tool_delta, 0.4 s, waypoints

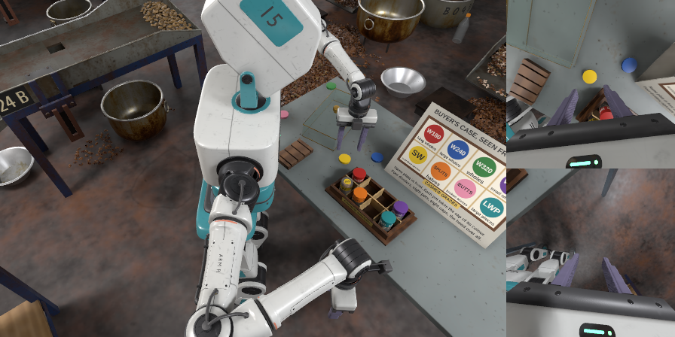R 171 931 303, 0 100 0, -6 0 -100, 57. L 325 1011 900, -1 100 -5, 99 0 -11, 64. Base. Camera 1109, -3 78 62, 100 3 0

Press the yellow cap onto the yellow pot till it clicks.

L519501552499506500500 B500500500
